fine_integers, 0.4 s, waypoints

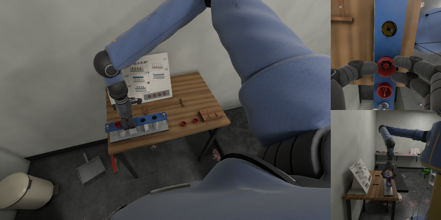R 578 -12 126, 1 0 -100, -99 14 -1, 24, tips 0 -25 158, 15 22 160, -15 21 160. Head -22 53. Camera 126 -32 784, 55 -22 -81, -38 -92 0
57769,-1183,12612,-20548,23679,-118,2413,0,-2539,15816,1517,2171,16004,-1517,2078,15993,-3905,9318

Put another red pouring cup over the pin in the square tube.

57754,-1174,11536,-20550,23666,-113,934,0,-2168,15706,1517,1776,15822,-1517,1812,15894,-3903,9312
